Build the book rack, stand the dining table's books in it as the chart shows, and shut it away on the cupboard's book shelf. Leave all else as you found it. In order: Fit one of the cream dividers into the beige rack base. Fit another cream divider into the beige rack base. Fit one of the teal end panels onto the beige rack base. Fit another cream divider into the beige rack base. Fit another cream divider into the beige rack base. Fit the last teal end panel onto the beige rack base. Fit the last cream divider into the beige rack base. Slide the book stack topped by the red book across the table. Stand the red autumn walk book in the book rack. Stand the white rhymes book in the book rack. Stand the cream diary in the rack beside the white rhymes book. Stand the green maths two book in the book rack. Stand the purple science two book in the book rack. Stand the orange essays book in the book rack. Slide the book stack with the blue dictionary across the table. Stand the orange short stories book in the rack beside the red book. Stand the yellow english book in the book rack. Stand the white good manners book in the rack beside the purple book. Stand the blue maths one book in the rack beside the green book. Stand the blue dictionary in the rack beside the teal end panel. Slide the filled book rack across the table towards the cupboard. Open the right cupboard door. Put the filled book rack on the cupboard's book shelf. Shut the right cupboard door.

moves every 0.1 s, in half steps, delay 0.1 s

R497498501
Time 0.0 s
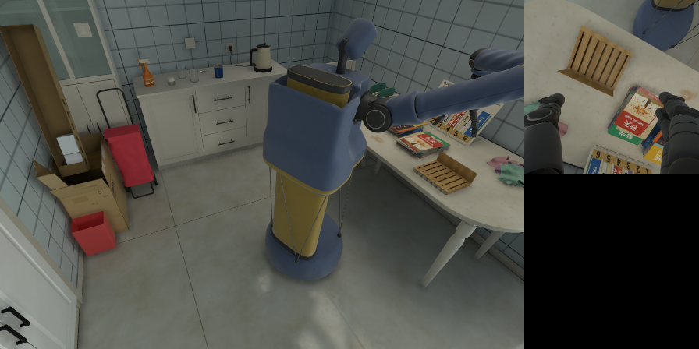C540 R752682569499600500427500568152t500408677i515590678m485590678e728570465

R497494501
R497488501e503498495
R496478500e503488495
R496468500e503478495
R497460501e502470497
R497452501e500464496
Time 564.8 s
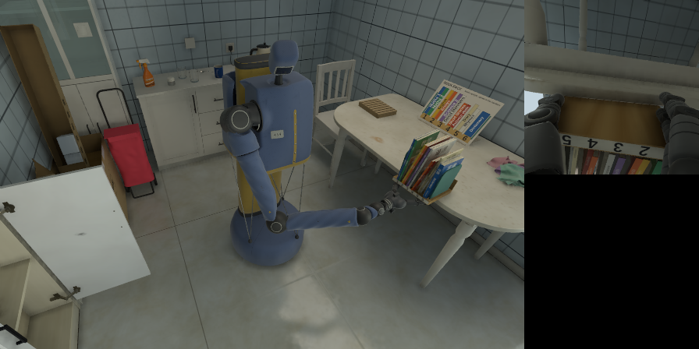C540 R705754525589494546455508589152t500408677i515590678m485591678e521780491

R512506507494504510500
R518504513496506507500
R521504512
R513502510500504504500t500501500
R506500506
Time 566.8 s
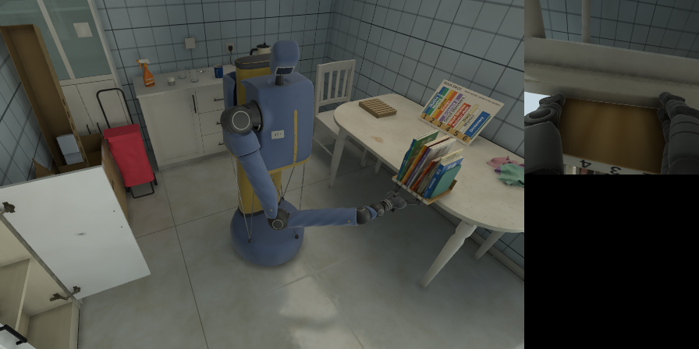C540 R709753527590482541460507591152t500409677i515590678m485593677e523783499

R477472492m500496502
R477476492t500498499m500495502
R477480492
R475484491t500498499m500494502
R475486491m500494503
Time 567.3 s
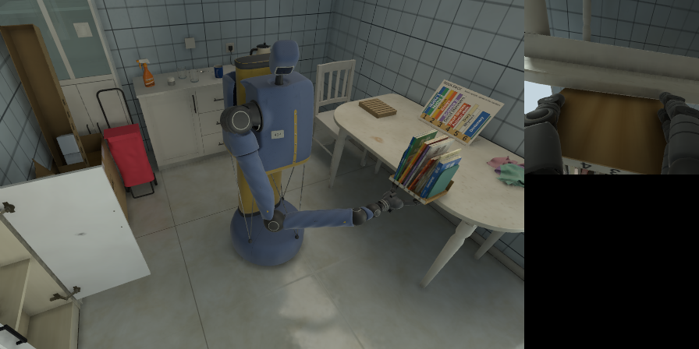C540 R703752524589481541460508591152t500409676i515590678m485593677e518784497

R481484494t500498500m500494503
R489482496t500498500m500494503
R496480500m500493503
hold
hold
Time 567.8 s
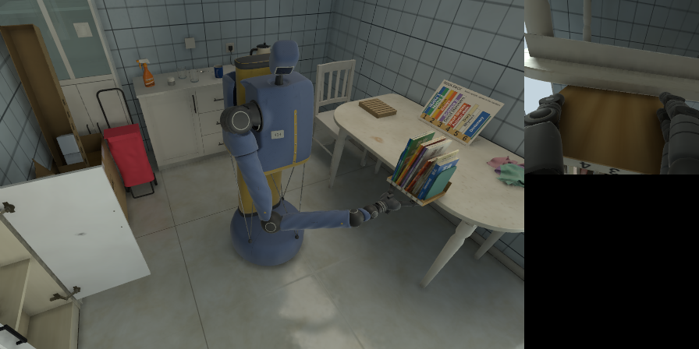C540 R699752522589481541460508591152t500408677i515590678m485592678e514785496

hold
hold
R497492501498502508500m500493502
R496498500495502518500
R495502497493500521500t500499499
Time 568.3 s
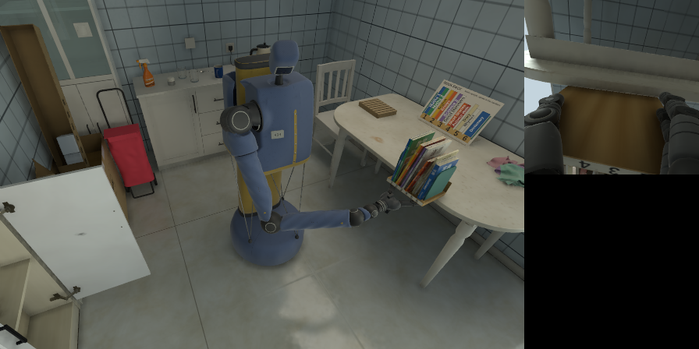C540 R699753523590486541460508591152t500407677i515590678m485591678e514785495

R495502497490500522500m500493503
R495502497491502525500
R497510498490502526500
R508512502494498519500m500498501
R520508509497494514500
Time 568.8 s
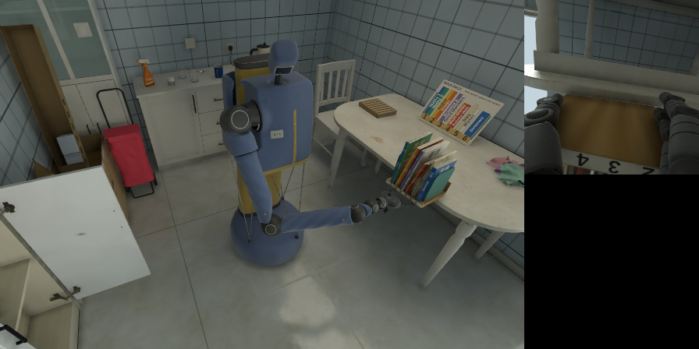C540 R698756522591503541458510590152t500407676i515590678m485587680e514781487

R529504514499492511500t500501500m500500501
R532500516499492511500m500501500e546476492
R532500516500492512500t500501501e547474494
R531498515501494510500e543474492
R521498512506496506500m500500499
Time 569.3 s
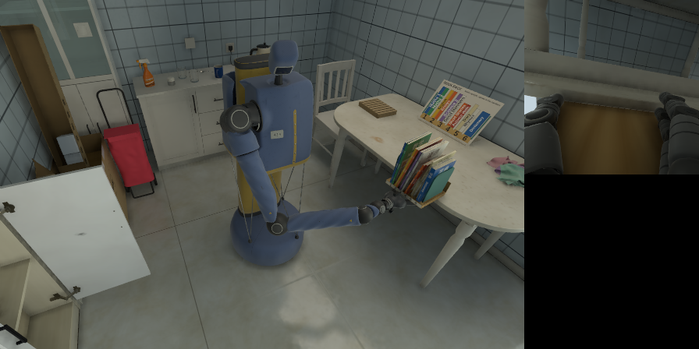C540 R704756525588503547453511587152t500408676i515590678m485588679e522777486

R511494509510498499500m500501499
R506492506512500495500
R504492505512500495500m500502500
R504490505512500495500m500502500
R503486506512500495500m500501500
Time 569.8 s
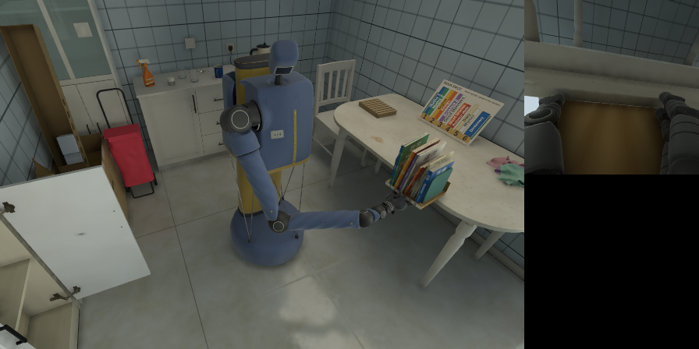C540 R707755526586486549452509587152t500408677i515590678m485591678e524779491

R501476503509500500500
R499464502506500506500
R495452502504500509500
R492442502502500508500m500498501
R493444501501500507500t500500499m500498501
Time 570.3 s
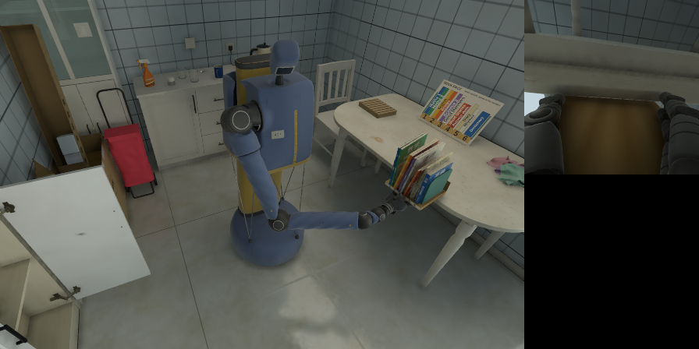C540 R706752526585476548453506588152t500408677i515590678m485592678e523781496

R496452500m500497501
R498464499498498508500
R499470502
hold
Rt500501501m500499500
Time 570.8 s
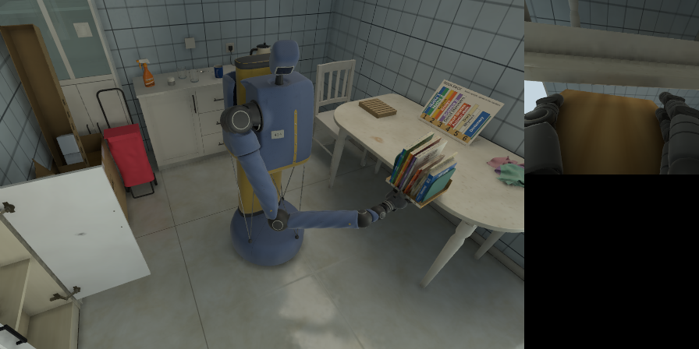C540 R705747525584473547452504588152t500407676i515590678m485590678e523782496

hold
hold
R500480500t500501501
R494480494492502509500m500499500
R484480484492506509500
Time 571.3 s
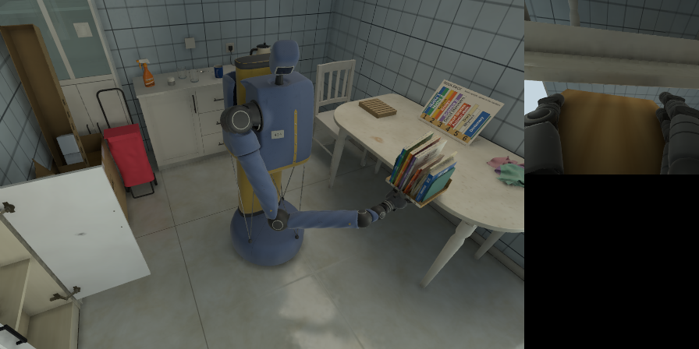C540 R705746525584473547452504588152t500408677i515590678m485591678e523782497

R470482472491510511500
R457480458491512511500
R446480442491516511500m500498501e444514482
R439478429492520509500
R434478421492524509500m500498502
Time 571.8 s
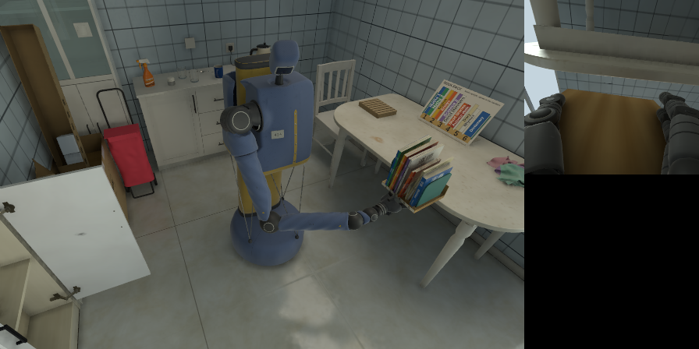C540 R697747515589475539461504592152t500409677i515590678m485591677e512786496

R432478418492526509500t500499499
R431478420494526510500m500497502
R429478419494526510500
R428478420494524510500
R428478420497524510500e436508499
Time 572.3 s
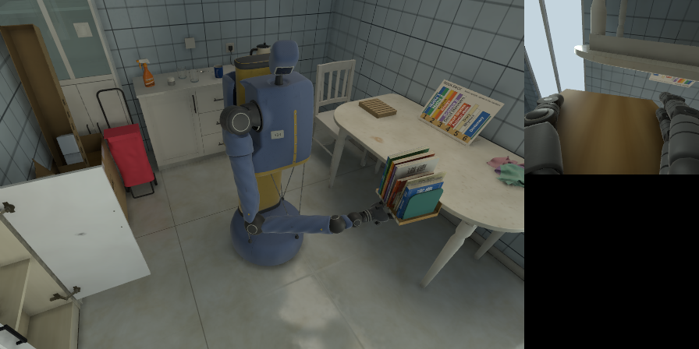C540 R677747490596477516485505599152t500407676i515590678m485591678e492792498

R427478422497526510500e441508506
R427478422497526510500t500501501m500497501e441508506
R426480424497526510500
R425480426498526508500
R425484426500526509500
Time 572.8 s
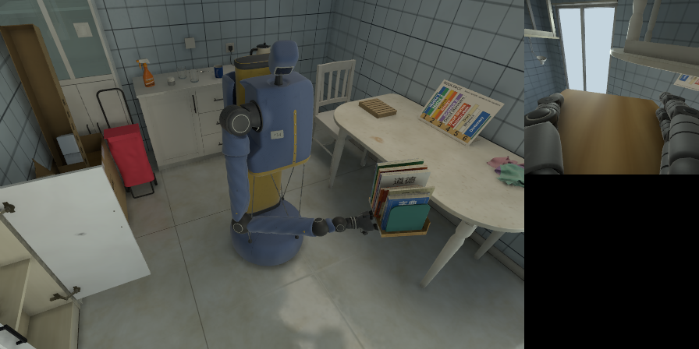C540 R657747468597477494508506600152t500408676i515590678m485591678e474796503

R424486427499524511500
R421488428499524511500
R422490431500526509500
R421492432501526510500m500496501
R420494434501526510500e459500520
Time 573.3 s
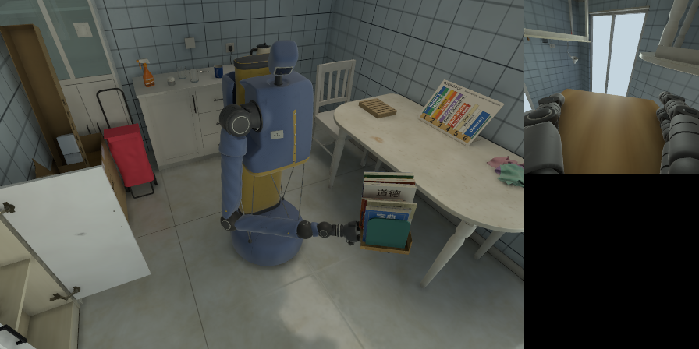C540 R636749447593477472530506595152t500408677i515590678m485591678e459797509

R418496433501526510500e459500520
R419496436502524508500e461500520
R417498439503524511500
R414498440503524511500
R413498442504526509500
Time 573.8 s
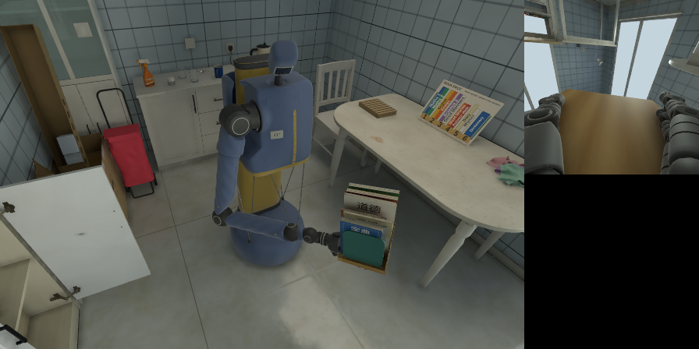C540 R613753429585477453549506587152t500408677i515590678m485590678e446798518

R412500444504526509500
R411502445504526509500
R410502447504524509500m500497502
R409502449505524507500
R407502450505524507500
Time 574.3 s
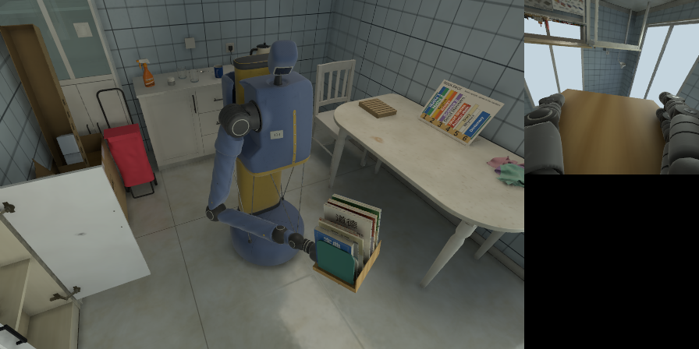C540 R589759413573477436567506574152t500408677i515590678m485591678e436798526

R406502454507524508500m500496502
R405502456507526508500
R405504458507526508500t500501500
R404504459508524507500
R403504461508524507500
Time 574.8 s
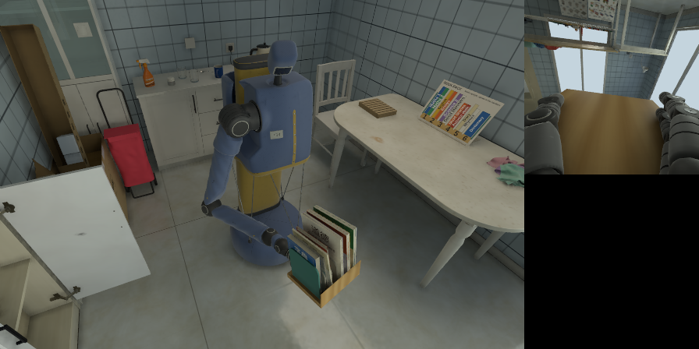C540 R563765401558477422581506558152t500408676i515590678m485591678e428797535

R402502463508524507500e485496526
R406502468508524507500
R409502470509522508500t500502501m500497501
R422500475509518508500
R436496480509516508500
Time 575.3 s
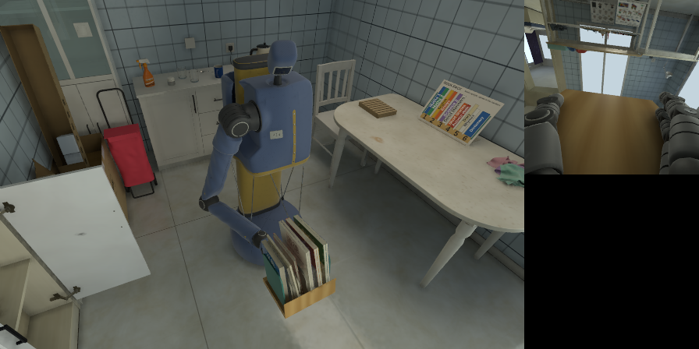C540 R537770391541476412591505541152t500407676i515590678m485590679e424796543

R457490487509512508500m500498500
R473484491509510508500t500503501
R490482494
R499480497m500499501
Rt500502501m500499501
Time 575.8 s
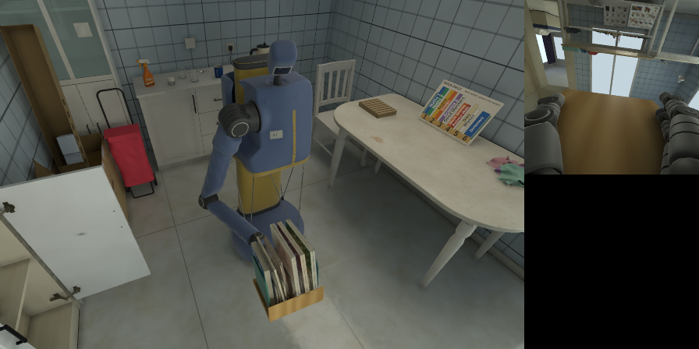C540 R527773389535477409594506534152t500408676i515590678m485590678e422796547

hold
hold
R495482497
R485484494510504503500t500501501
R466488490510508503500
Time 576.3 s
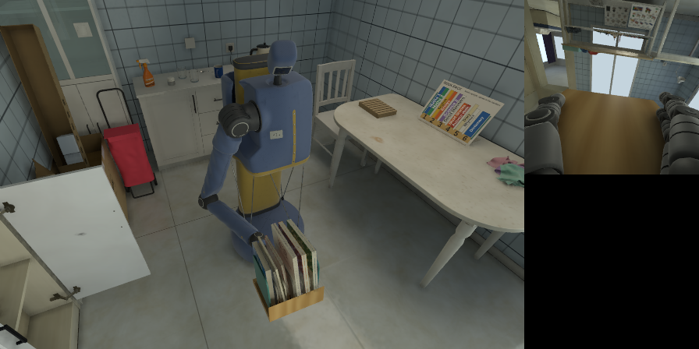C540 R527773388534477409594507534152t500409677i515590678m485591678e422795547

R451490489510510503500
R433494485510514503500
R416498482511518501500m500496502
R402502482511520501500
R397504483512522500500t500499500
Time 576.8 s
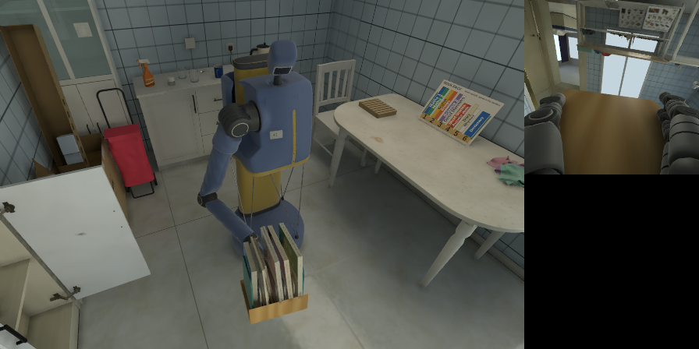C540 R510776385523476406597507522152t500409677i515590678m485592678e420795550

R394502484512524500500
R393500486512524500500
R394500488512524500500
R392502492512524500500t500501500
R391500494512524500500m500496501
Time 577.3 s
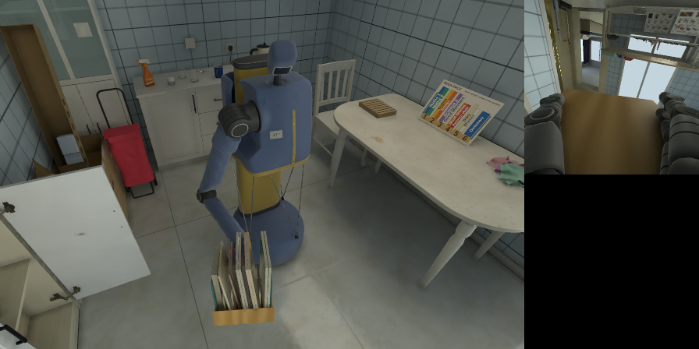C540 R484781381506476403600507505152t500408677i515590678m485591678e418794556

R393498495512524500500t500501499
R391498498512524500500m500497501
R390498500513524498500
R389496502513524498500
R391496503513524498500m500498501
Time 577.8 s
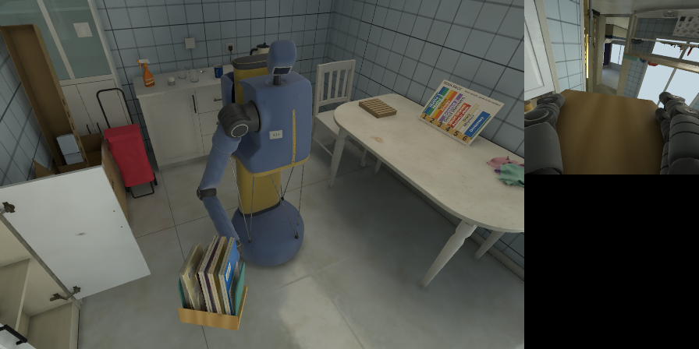C540 R452786381485476404598506483152t500408676i515590678m485589678e418793561

R390496507512522500500t500501501m500499501
R389494509512522500500
R389492509513524498500m500499501
R390492512513524498500
R389490513511524497500
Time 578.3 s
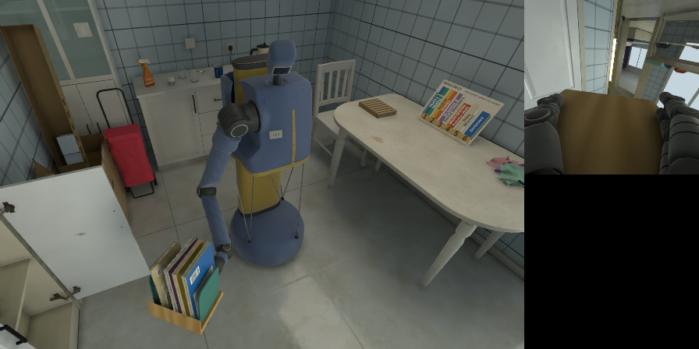C540 R422790383466476409593506464152t500408676i515590678m485590678e418793564

R390488516512524495500m500499500
R389486518512524495500t500501501
R388484519512522495500
R389484522512522495500t500501501
R390482525512522495500m500498501
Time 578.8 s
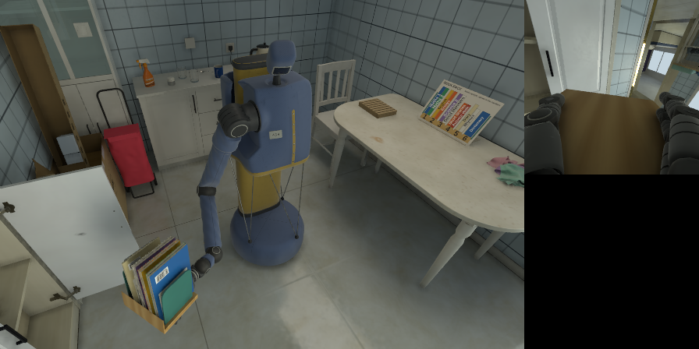C540 R396791387451476416586506449152t500408677i515590678m485591678e417793565

R390480525510522494500
R390478525510522494500m500497501
R391480526511522492500e479492493
R389480529509522492500e477492492
R391480530509522492500t500500499e477492492
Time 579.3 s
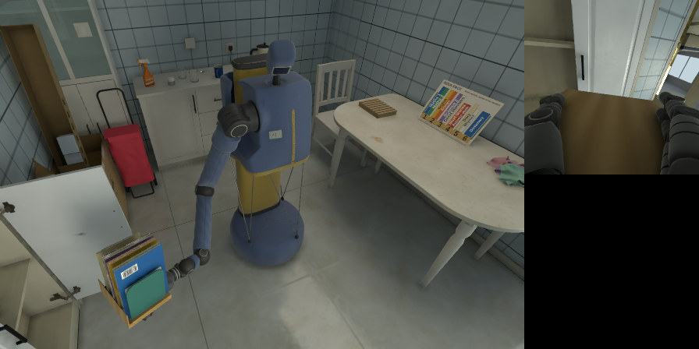C540 R364792394435476427573506432152t500409677i515590678m485591678e415792564

R391480530509522492500t500499499
R390480532509522492500
R392480533509520492500m500498501
R391478535509520492500
R389478534508520491500
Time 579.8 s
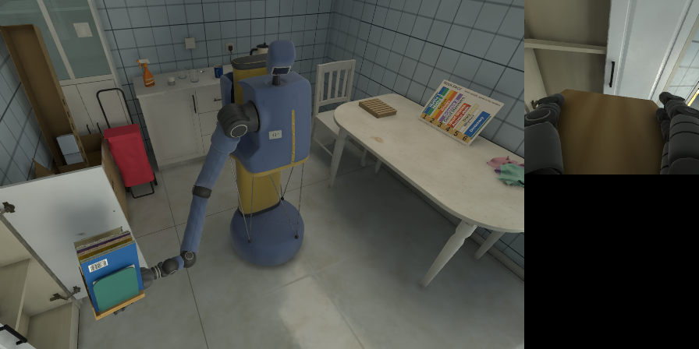C540 R336792403424476440561506421152t500408676i515590678m485590678e411791561

R392480533508520491500
R397480532508518491500
R410480530508516491500
R423476523508514491500
R442478518508510491500
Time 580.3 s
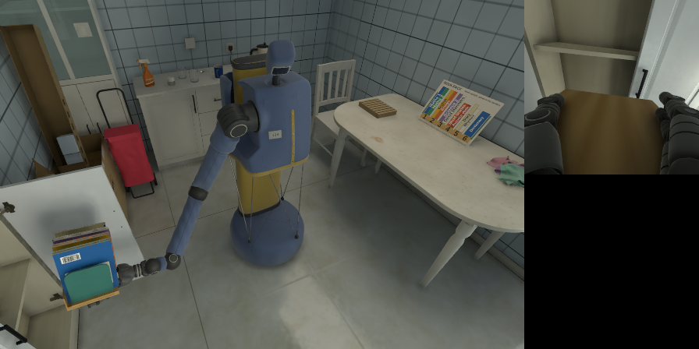C540 R312792410416476451549506413152t500408676i515590678m485590678e407789556

R459478511508508491500m500499501
R475480507
Rm500499500
Rt500501501m500499500
hold
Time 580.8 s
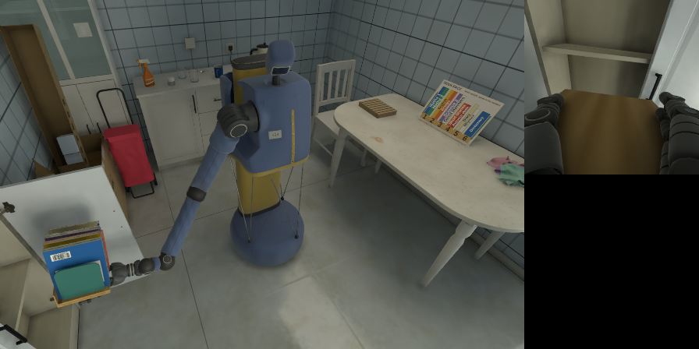C540 R303792413414476456544506410152t500407676i515590678m485590678e405788554

Rm500499500
R496480500
R485480498
R469480494505502487500
R448480487506504485500m500498501
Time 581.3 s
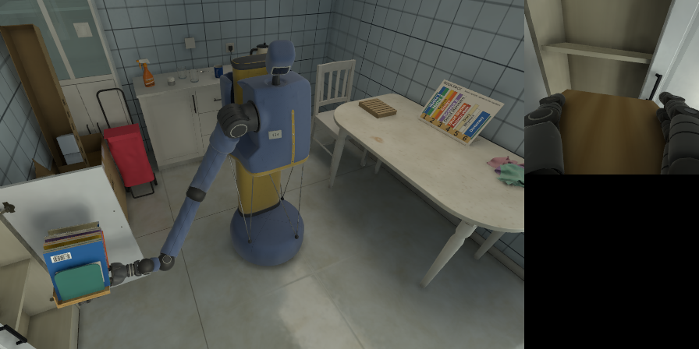C540 R302792413414475456544507410152t500409677i515590678m485591677e405788554

R433482481
R427482479509504484500t500499499
R425482478507504483500
R426480481507504483500m500498501
R426480481507504483500
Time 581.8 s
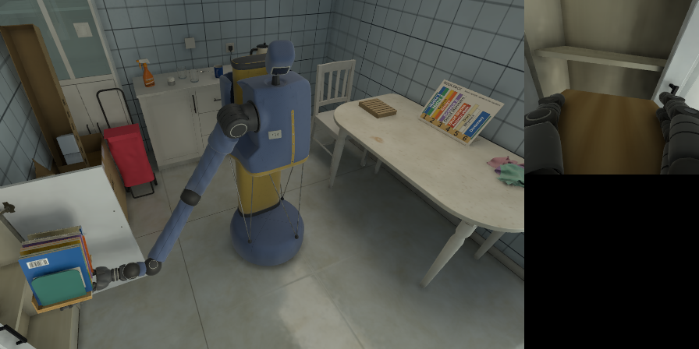C540 R284793407412478459541507409152t500408677i515590678m485591678e399785544

R434478483506504485500t500499500m500499501
R443478484506504485500
R459480488m500499501
R473478491
R484478496506500490500
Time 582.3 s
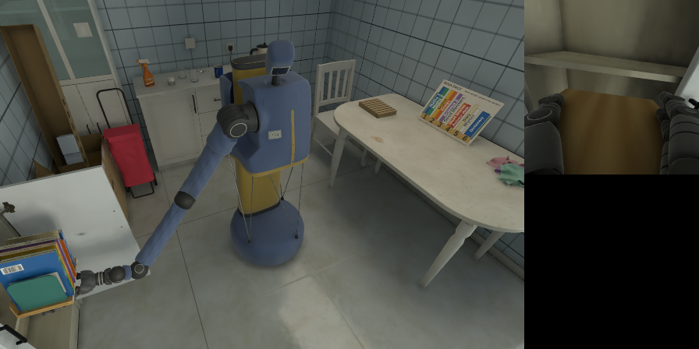C540 R270793403410482461539507408152t500408677i515590678m485591678e393781534

R490476497
R494476499m500498501
hold
hold
R479484493
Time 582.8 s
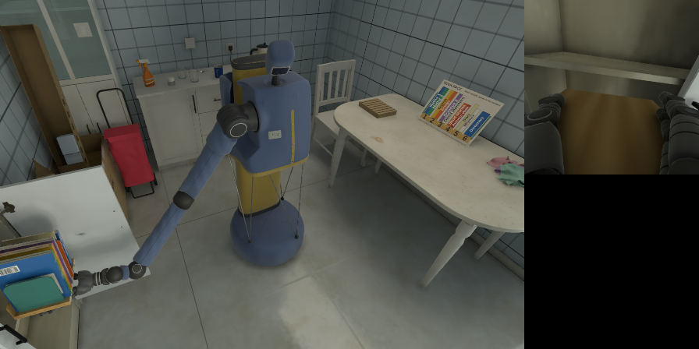C540 R268793403410483461539507408152t500408677i515590678m485591678e392780533

R460490485502500492500m500497501
R447494479
R448496478
R448490478503500490500
R452490480
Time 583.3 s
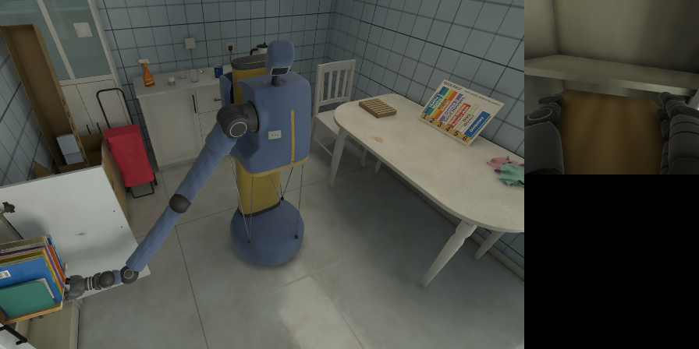C540 R259796399410481461539507408152t500408677i515590678m485591678e390777523

R457492483502500492500
R463496484503500490500
R476496489505500487500
R490492497508500482500m500497501
R497488501511500476500
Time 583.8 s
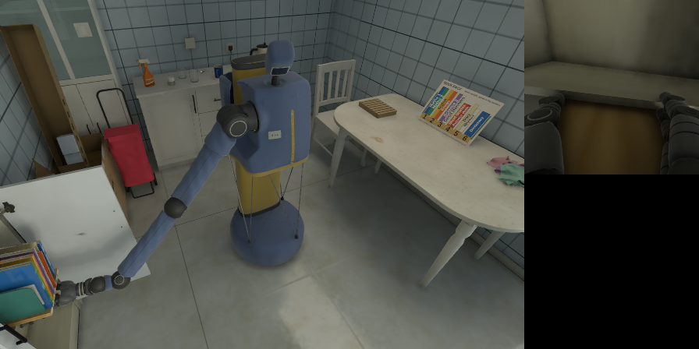C540 R250801394410482461539506408152t500408677i515590678m485591678e388771510

R501482503514500471500
R502486501516500468500
R502490501515500465500m500496501
R505498503515500465500t500500499
R507506504516500463500
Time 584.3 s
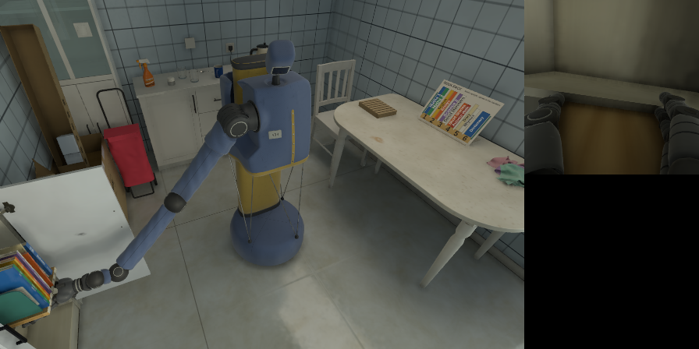C540 R250801394408502460540509409152t500408677i515590678m485588679e385772520

R509514505518498460500m500501500
R512514507518498455500
R512510507517500454500t500500501m500502500
R510506506516500456500
R496502500514500462500m500501500
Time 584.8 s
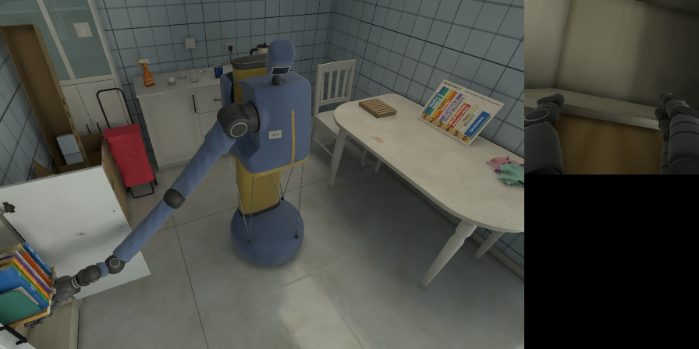C540 R252807396412529462543513411152t500408676i515590678m485589679e382771526

R479498493510500471500m500501499
R461492487506500478500
R456492484
R454490483505500482500
R456492484
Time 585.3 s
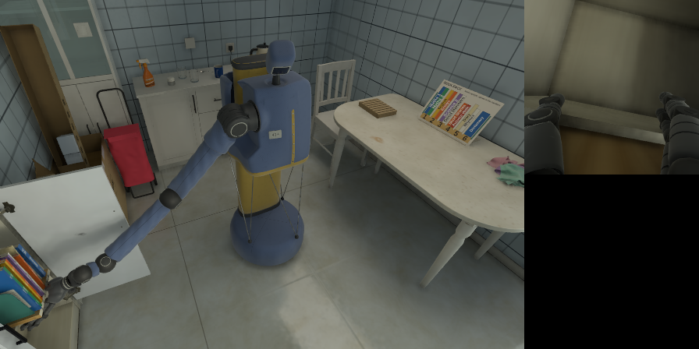C540 R247809393415537463544515412152t500408677i515590678m485590678e379768522

R457492483
R460490485
R462490486t500500499
R465488485
R472484489m500501500
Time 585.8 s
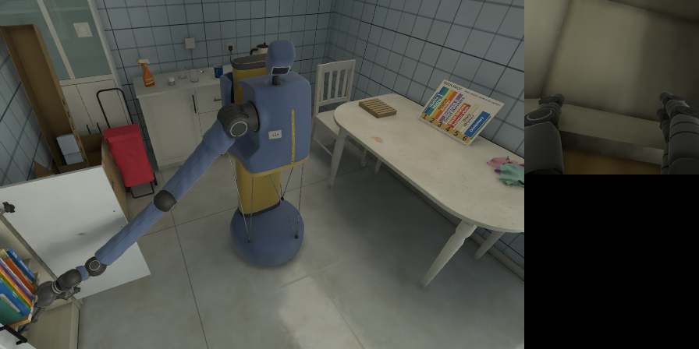C540 R237811389415538464544515411152t500409677i515590678m485590678e375762513

R481482494t500499500
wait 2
Rm500499501
Rt500502501
R489484496
R504494505505496487500t500503501m500498500
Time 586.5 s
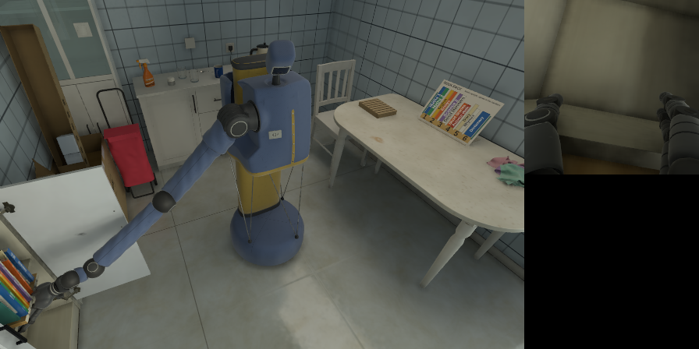C540 R235811389414537464543513411152t500406676i515590678m485592678e375760509

R523502513506496490500
R550498526506498490500t500501501m500499500
R573492534504500493500e528544557
R584482538500500496500m500501500
R590472537498500499500
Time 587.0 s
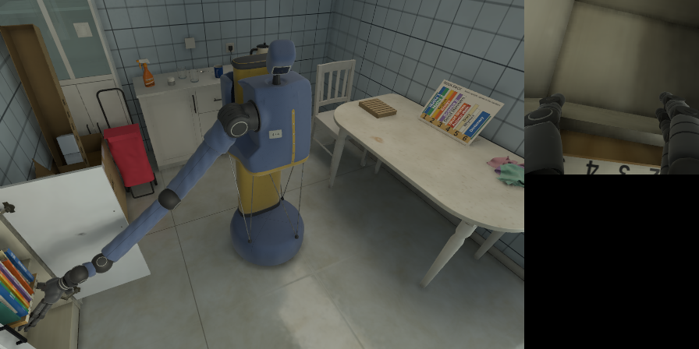C540 R247809394415539464544513411152t500409677i515590678m485590678e378766519

R588466536495502502500t500499499
R584464531488504505500
R569460520478504511500
R557458509472506517500
R544464504472506517500
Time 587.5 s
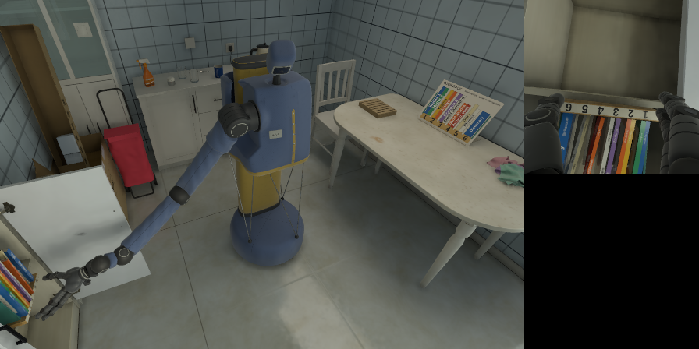C540 R267798400413531461542504409152t500408676i515590678m485591678e386776537

R537472503476504514500
R528480504482504511500
R521486503489504508500
R512492502493502505500
R505496503
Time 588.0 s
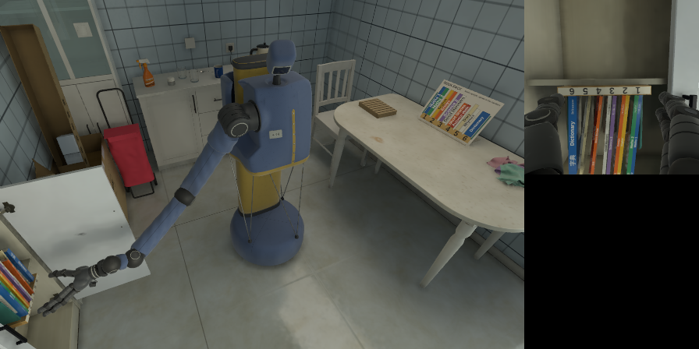C540 R273791400410517460539493408152t500408676i515590678m485591678e392780538

hold
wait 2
R502496501
R503496502
hold
R502496501
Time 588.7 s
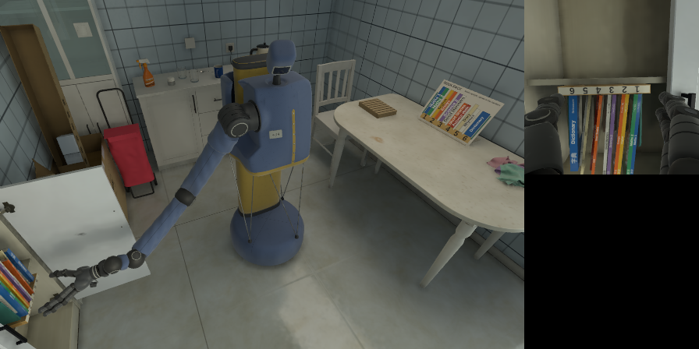C540 R274791400410516460539492408152t500408676i515590678m485591678e393781538

R500494500499500502500
hold
R496496500
R465496489
R431496480
R428494478
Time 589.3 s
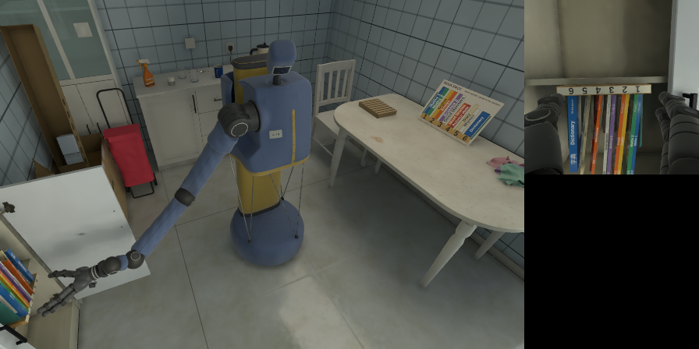C540 R271791399410515460539492408152t500408676i515590678m485591678e391780537

R442494481
R454494483
R454494481
R447494479t500504502
R443494479
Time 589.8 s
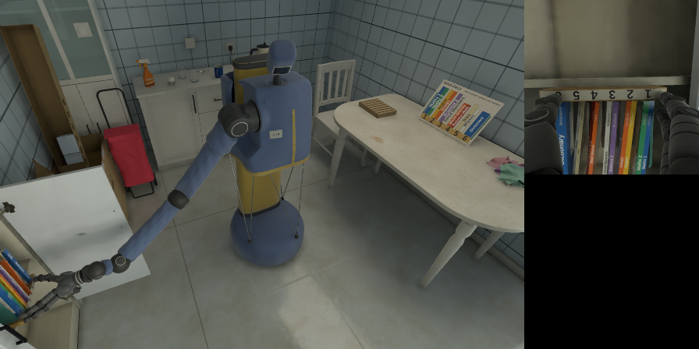C540 R258791394409515461538492408152t500405675i515591678m485591678e386774527

R451494481t500505503
R459494486
R466494488t500506503
R473494491i500499501
R499492502t500506502e503500495
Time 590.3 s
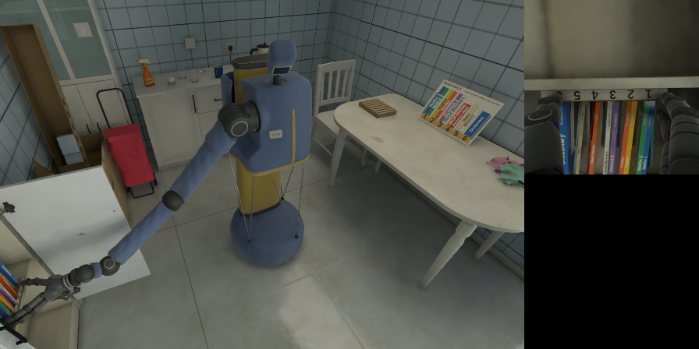C540 R248791390409515461538492408152t500406676i515592677m485591678e382769519

R532490513i500498501
R560490524
R575490533t500498499
R584494538t500496499
R587494537i500501500
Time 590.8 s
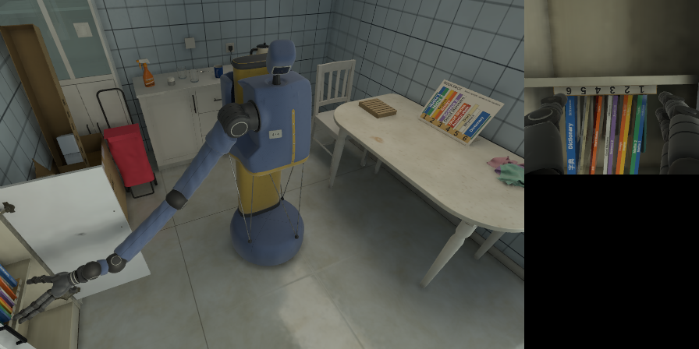C540 R255790393410515460539492408152t500412678i515590678m485591678e385774527

R580496534
R565496527
R548496520
R533498514
R518496508
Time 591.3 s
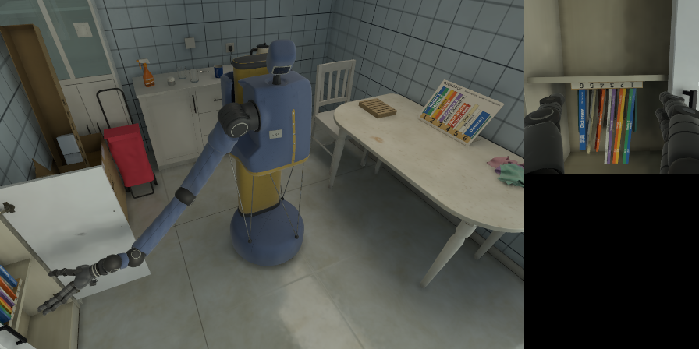C540 R275789402410515460539492408152t500408677i515591678m485591678e393781540

R509496505
R505496503
hold
hold
hold
